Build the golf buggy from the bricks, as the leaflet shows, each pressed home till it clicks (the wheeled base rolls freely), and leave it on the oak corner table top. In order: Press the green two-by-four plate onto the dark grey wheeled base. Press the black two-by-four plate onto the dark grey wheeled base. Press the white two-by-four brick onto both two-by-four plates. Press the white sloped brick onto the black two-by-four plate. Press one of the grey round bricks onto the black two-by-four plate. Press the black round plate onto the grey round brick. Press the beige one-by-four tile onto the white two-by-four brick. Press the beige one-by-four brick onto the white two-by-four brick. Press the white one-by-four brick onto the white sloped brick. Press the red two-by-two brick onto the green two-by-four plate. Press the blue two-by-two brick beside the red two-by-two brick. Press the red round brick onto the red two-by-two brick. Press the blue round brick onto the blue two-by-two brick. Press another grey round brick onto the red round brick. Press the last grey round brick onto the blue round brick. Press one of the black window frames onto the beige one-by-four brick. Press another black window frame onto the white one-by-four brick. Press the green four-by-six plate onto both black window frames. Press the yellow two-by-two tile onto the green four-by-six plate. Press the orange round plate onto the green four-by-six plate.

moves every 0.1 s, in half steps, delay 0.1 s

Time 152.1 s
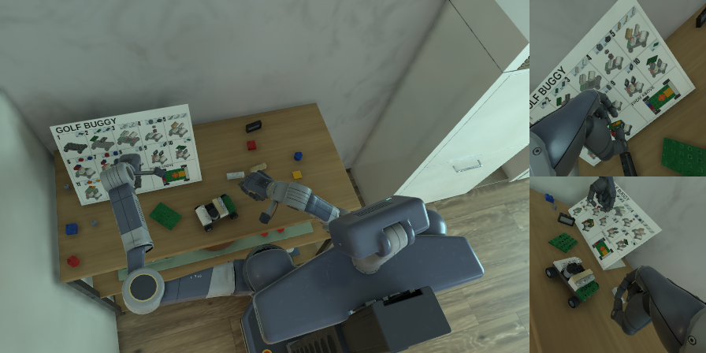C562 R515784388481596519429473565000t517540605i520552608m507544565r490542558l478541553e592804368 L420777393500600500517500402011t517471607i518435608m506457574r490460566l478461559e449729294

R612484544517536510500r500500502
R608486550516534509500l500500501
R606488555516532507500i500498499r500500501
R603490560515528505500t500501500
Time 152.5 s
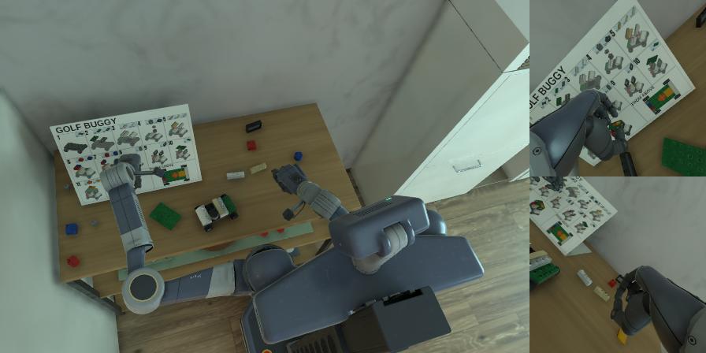C562 R539780399480591536451459577000t517540605i520552607m507544567r490542560l478540554e605811363 L420777393500600500517500401011t517471607i518435608m506457574r490460566l478461559e449729294

R601492565514524503500
R599492571512520502500
R596494574507514502500
R591496578504508500500
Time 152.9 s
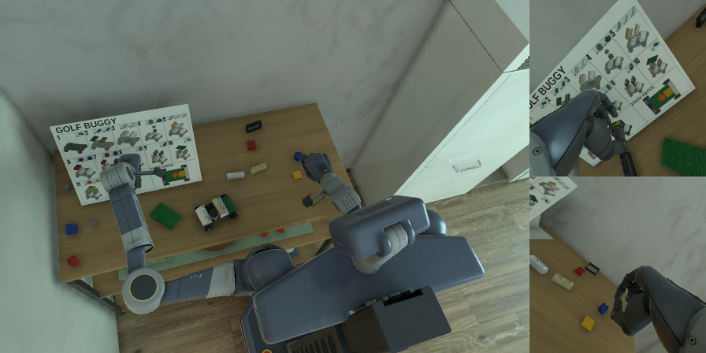C562 R562778415485587547465451580000t517539605i520551607m507544567r490542560l478540555e615814357 L420777393500600500517500402011t517471607i518435608m506457574r490460566l478461559e449729294

R590496581
R588496581
R583494579
R570496569
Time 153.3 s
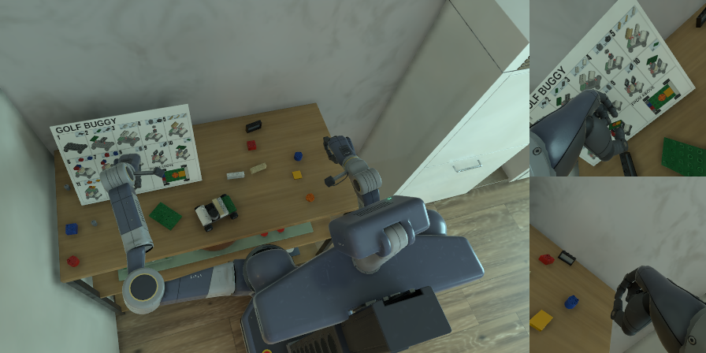C562 R581777433486587548467450580000t517539605i520551607m507544567r490542560l478540555e620814360 L420777393500600500517500402011t517471607i518435608m506457574r490460566l478461559e449729294

R554498554
R529498529
Rt501502499
hold
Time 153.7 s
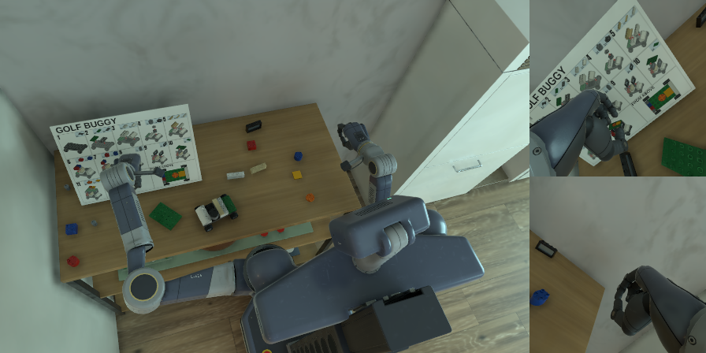C562 R590777443486587548467450580000t517539605i520551607m507544567r490542560l478540555e621813363 L420777393500600500517500402011t517471607i518435608m506457574r490460566l478461559e449729294

R501500497
hold
Rt500502500
hold
hold
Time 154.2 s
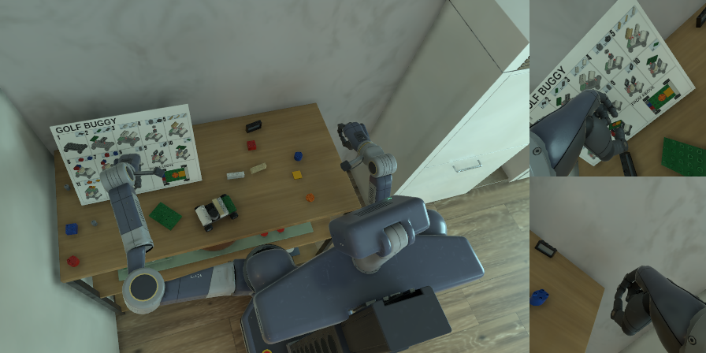C562 R590777443486586548467450580000t517540606i520551608m507544567r490542560l478540555e621813363 L420777393500600500517500402011t517471607i518435608m506457574r490460566l478461559e449729294

Ri500498499
hold
R504502499
hold
Rt501501499 Le497514503
R501498497 Le493540505
Le491560510
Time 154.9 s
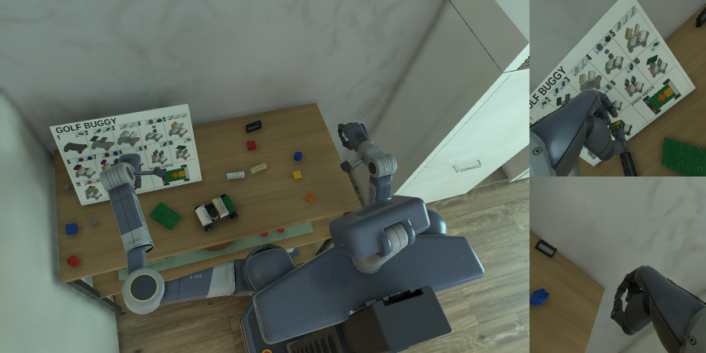C562 R590777443486587548467450580000t517540606i520551608m507544567r490542560l478540555e621813363 L420777393500600500517500401011t517471607i518435608m506457574r490460566l478461559e448733294

Le492568512
Re507498502 Le497566519
Le499564520
Le501562525
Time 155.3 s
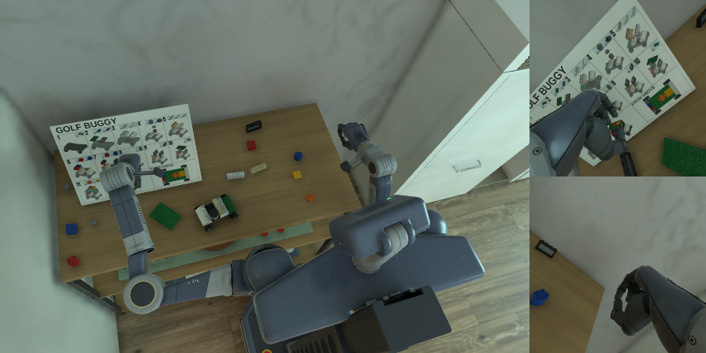C562 R590777442486586548467450580000t517540605i520551608m507544567r490542560l478540555e622813363 L420777393500600500517500401011t517471607i518435608m506457574r490460566l478461559e447744296

Le504562533
Le505546528
Ri500499499
hold
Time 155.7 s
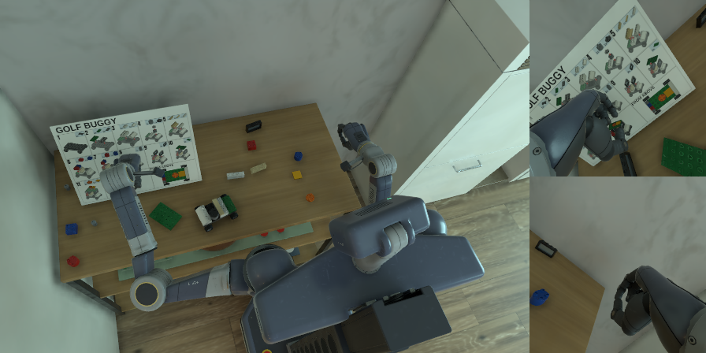C562 R590777443486587548467450580000t517540605i520551608m507544567r490542560l478540555e622813363 L420777393501600500517500402011t517471607i518435608m506457574r490460566l478461559e448757301

hold
L524498506500498500500t500502500i499498500
L549500515500496500500t500503500i499497500
L573500523498494501500
